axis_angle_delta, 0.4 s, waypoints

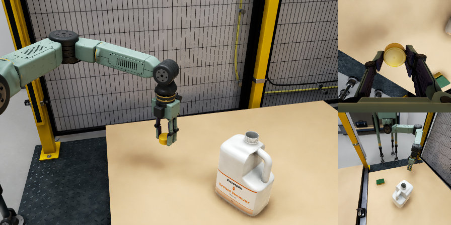R 713 135 343, -3 -2 -100, 65 -76 0, 45. Camera 533 -704 953, 19 84 -51, 97 -23 0

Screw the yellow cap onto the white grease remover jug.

position: 6.8 -5.2 6.2; rotation: -0.05 0.03 1.00 31.2; gripper: 3.1
